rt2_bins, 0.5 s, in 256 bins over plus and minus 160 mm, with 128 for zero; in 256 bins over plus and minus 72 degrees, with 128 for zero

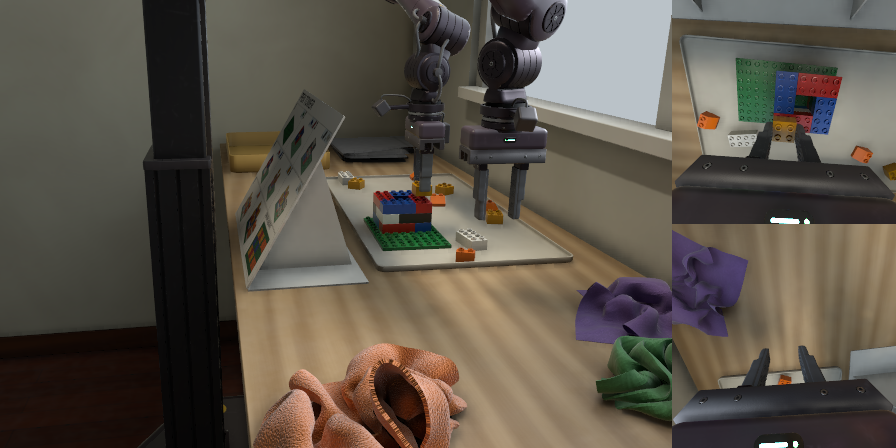R 355 -349 136, 0 0 -100, -100 3 0, 40. L 338 -37 104, 0 0 -100, 3 100 0, 30. Base. Camera -33 -1217 394, 16 94 -29, 99 -17 1

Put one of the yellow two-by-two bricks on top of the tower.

0 128 128 128 128 128 128 161 128 126 127 128 128 127 255 128 128 128
